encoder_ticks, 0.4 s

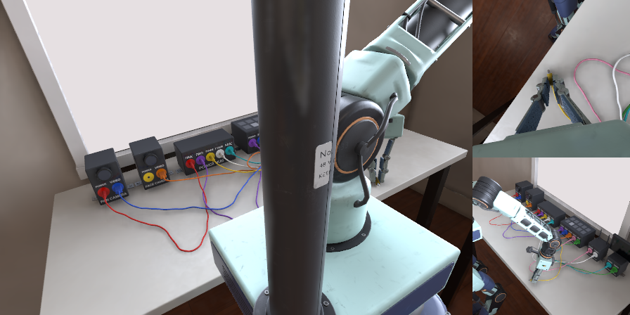R joints 90 59 41 96 -48 60 -169, 221 -412 803, -20 16 -97, 62 78 0, 10. Torso joints 366. Base. Camera -217 245 1303, 79 -36 -50, -46 -88 -10
3078,2719,2510,3143,1507,2731,126,10,366,0,0,2048

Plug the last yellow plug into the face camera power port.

3089,2669,2531,3171,1542,2749,141,0,366,0,0,2048
